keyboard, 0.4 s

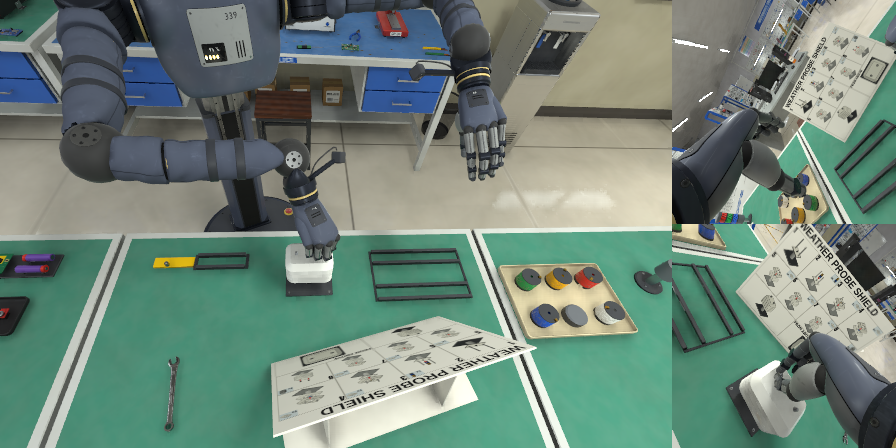R 17 608 376, 0 100 0, 56 0 -83, 0, tips 13 37 125, 18 56 127, 6 44 77, -9 40 68, -21 39 62. L 302 417 477, 27 90 -33, 15 30 94, 92, tips 15 6 124, 21 -101 125, 4 -100 126, -12 -101 122, -27 -97 106. Camera 763, 6 80 59, 100 -8 0

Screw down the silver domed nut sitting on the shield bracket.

R> z4 thumb -1 -14 3 index -3 15 3 L> x1
